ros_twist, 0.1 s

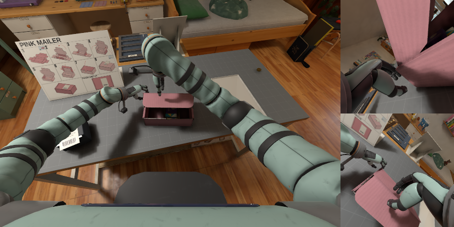R 459 43 215, -26 -1 -96, 96 -1 -26, 26, tips 13 20 104, 18 59 105, 3 59 105. L 574 143 49, 31 -36 -88, -58 66 -47, 26, tips 12 -20 105, 18 -59 105, 4 -59 105. Base. Head 0 55. Camera 85 2 625, 54 0 -84, 0 -100 0

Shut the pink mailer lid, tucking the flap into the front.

right_twist: {linear: {x: 0.000, y: 0.000, z: 0.000}, angular: {x: 0.00, y: 0.00, z: 0.00}}
right_gripper: {position: 0.026}
right_thumb: {thumb_x: 0.000, thumb_y: 0.000, thumb_z: 0.000}
right_index: {index_x: 0.000, index_y: 0.000, index_z: 0.000}
right_middle: {middle_x: 0.000, middle_y: 0.000, middle_z: 0.000}
left_twist: {linear: {x: 0.000, y: 0.000, z: 0.000}, angular: {x: 0.00, y: 0.00, z: 0.00}}
left_gripper: {position: 0.026}
left_thumb: {thumb_x: 0.000, thumb_y: 0.000, thumb_z: 0.000}
left_index: {index_x: 0.000, index_y: 0.000, index_z: 0.000}
left_middle: {middle_x: 0.000, middle_y: 0.000, middle_z: 0.000}
cmd_vel: {linear: {x: 0.000, y: 0.000}, angular: {z: 0.00}}
head: {pan: 0.00, tilt: 0.00}
